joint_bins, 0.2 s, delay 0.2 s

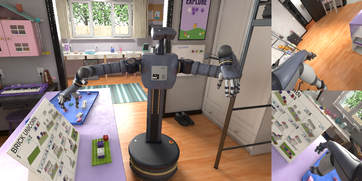R joints 56 78 -45 98 50 -91 71, 508 -561 171, 0 0 -100, 52 -86 0, 51, tips 15 14 125, 23 80 125, 6 80 125, -10 40 66, -22 40 59. L joints 81 61 -46 110 71 -98 40, 526 308 303, 0 0 -100, -100 0 0, 96, tips 15 12 123, 21 -106 124, 4 -106 125, -13 -107 122, -28 -104 102. Torso joints 632. Base. Camera 1350 -124 614, -93 -5 -36, -5 100 0

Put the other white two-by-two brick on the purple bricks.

117 161 116 127 151 166 112 134 128 128 128 128 128 128 128 128 128 128 128 128 128 128 128 128 128 128 128 128 128 128 255 128 128 128 128 128 128 128 128 128 128 128 128 128 128 128 128 128 128 128
